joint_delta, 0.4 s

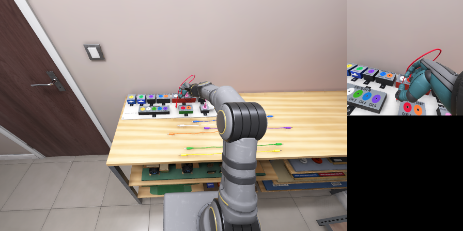R joints 2 31 2 89 72 22 -39, 650 100 150, 20 59 -78, 98 -18 11, 11, tips 14 22 90, 15 54 91, 5 36 61. Torso joints 548. Base. Camera 20 155 645, 68 -3 -73, -4 -100 0

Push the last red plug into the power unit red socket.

R281634272293117582759503t501499500i500504501m500501501 B500500500
